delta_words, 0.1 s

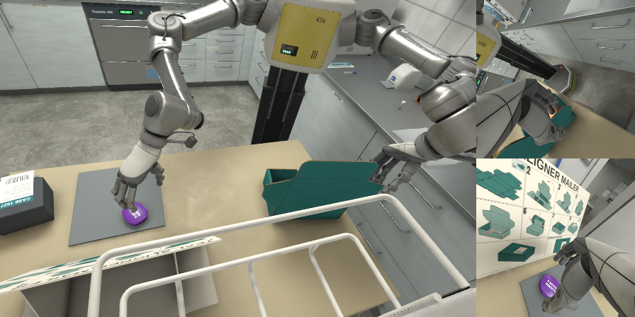R -176 561 382, 1 100 1, -59 1 -81, 80, tips 11 3 134, 25 99 135, 7 99 135, -12 100 132. L 449 480 408, -25 92 -30, -10 -33 -94, 34, tips 14 -26 134, 25 -76 136, 7 -76 135, -11 -77 131. Base. Camera 686, 9 72 69, 99 -12 0

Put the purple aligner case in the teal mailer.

R left 35 down 31 near 8 cw 3 open 1t500500500m500500500r500500500 L right 0 tipaway 0 close 1t500500500m500500500r500500500 B500500500
